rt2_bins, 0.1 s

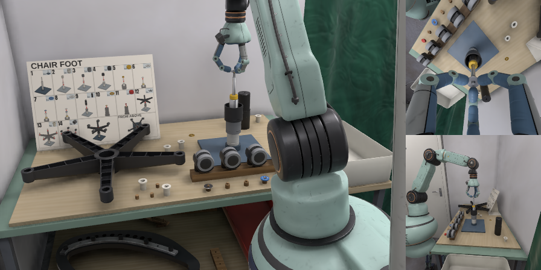R -70 -523 284, 0 0 -100, 24 -97 0, 18, tips 0 -18 132, 15 8 132, -15 8 133. Base. Camera 294 576 581, -21 -89 -40, -97 24 -2

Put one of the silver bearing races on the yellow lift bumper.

0 128 128 126 128 128 128 249 128 128 128 128 128 128 128 128 128 128 128 128
